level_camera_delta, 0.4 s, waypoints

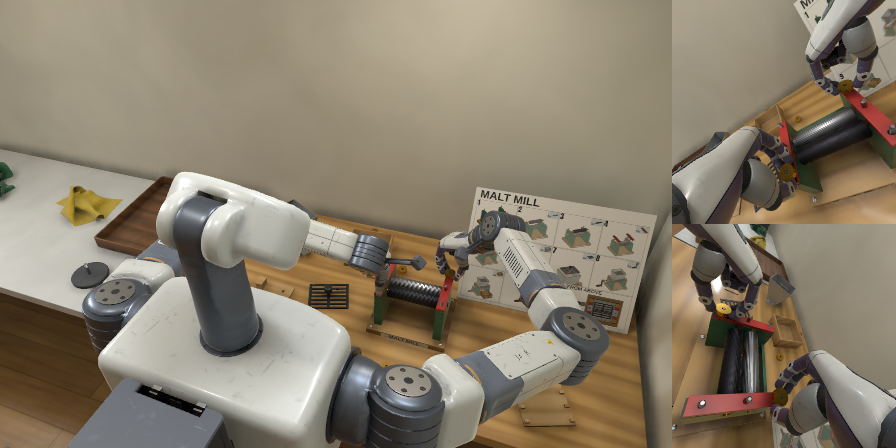R 253 906 918, 0 100 0, -61 0 79, 21, tips 15 28 124, 24 63 125, 6 64 125, -10 40 66, -22 39 59. L 77 906 875, 0 100 0, -18 0 -98, 20, tips 15 -29 124, 24 -64 125, 6 -65 125, -10 -40 66, -21 -39 59. Base. Camera 1780, -2 63 78, 100 3 0

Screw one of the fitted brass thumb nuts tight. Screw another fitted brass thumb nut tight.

R500500499501525500481t502525492i498489496m499488496r500500495l501500497 L499500500500525500482t502477492i498511496m499512495r500500495l502500495 B500500500
